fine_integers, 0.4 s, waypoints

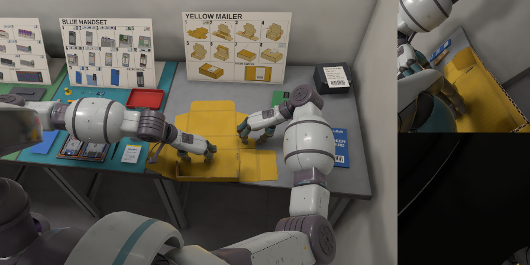R 699 -254 28, -6 24 -97, -23 94 25, 29, tips 21 31 154, 30 80 155, 6 80 155. L 578 -78 25, 17 3 -98, -28 96 -2, 45, tips 21 -25 153, 30 -91 155, 5 -91 154. Base. Camera 22 -358 986, 55 26 -79, 30 -95 -10
69925,-25382,2803,3735,-30691,-3881,2859,2128,3121,15372,2958,8018,15453,596,8023,15464,57788,-7805,2462,-4219,29333,79,4524,2137,-2537,15321,2955,-9095,15474,544,-9106,15423,0,0,0

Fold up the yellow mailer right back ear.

69659,-23739,3585,3761,-30612,-4092,1580,2037,3538,15372,2956,7974,15413,599,8005,15479,57875,-7796,1363,-4216,29366,407,4985,2207,-2630,15316,3077,-10184,15621,547,-9129,15430,-2,7,5
